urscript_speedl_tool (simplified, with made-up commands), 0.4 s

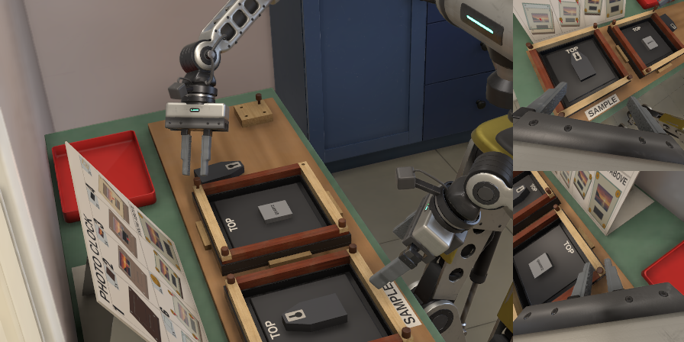R -180 858 1322, -10 79 -61, -99 -1 15, 23. L 138 812 986, -59 77 26, 41 0 91, 110. Base. Camera 955, -4 55 83, 100 8 0

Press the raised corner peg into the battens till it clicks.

right: speedl(in_tool([0.001, 0.000, -0.001, 0.00, 0.00, 0.00]), a=5)
right: rq_move(255)
left: speedl(in_tool([0.000, 0.000, 0.000, 0.00, 0.00, 0.00]), a=5)
left: rq_move(0)
set_base([0.000, 0.000, 0.000])
